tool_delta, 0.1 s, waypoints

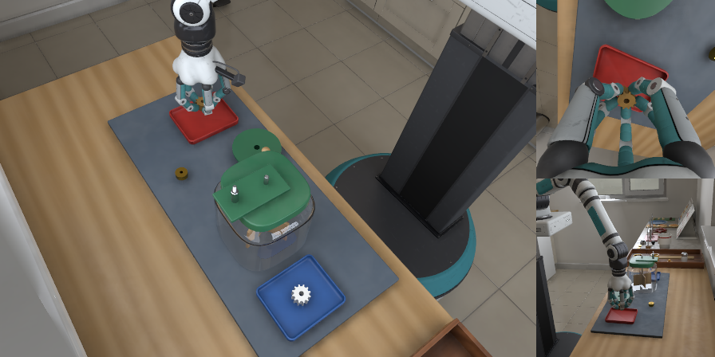R -106 692 661, 0 100 0, -100 0 -6, 24, tips 0 -19 146, 20 -6 146, 13 17 145, -11 16 146, -18 -6 146. Base. Camera 766, 5 83 55, 100 -6 0

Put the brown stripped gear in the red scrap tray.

R500501529500500500486t500514492i480506488m488484489r512483488l518506489 B500500500
